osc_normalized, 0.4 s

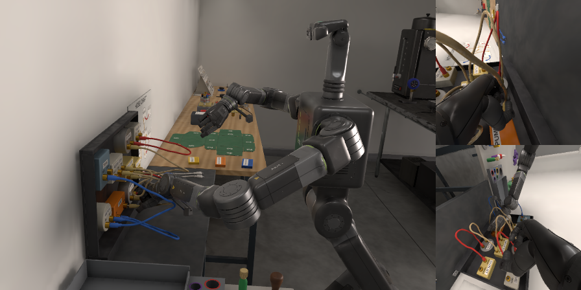R 415 -170 1115, 73 0 -69, 0 100 1, 13, tips 17 27 106, 17 67 107, 6 44 74, -10 40 66, -21 39 59. L 608 24 900, 76 0 -65, 0 100 0, 0, tips 18 -38 104, 20 -51 106, 7 -45 63, -10 -43 56, -22 -41 51. Base. Camera 309 1227 1513, 3 -96 -29, -100 -4 4

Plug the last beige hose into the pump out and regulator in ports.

[-0.005, 0.000, 0.002, 0.000, 0.000, 0.000, 0.73, 0.000, 0.000, 0.000, 0.000, 0.000, 0.000, 0.000, 0.000, 0.000, 0.000, 0.000, 0.000, 0.000, 0.000, 0.000, 0.046, 0.017, 0.007, 0.000, 0.000, 0.000, 0.99, 0.000, 0.000, 0.000, 0.000, 0.000, 0.000, 0.000, 0.000, 0.000, 0.000, 0.000, 0.000, 0.000, 0.000, 0.000, 0.000, 0.000, 0.000]
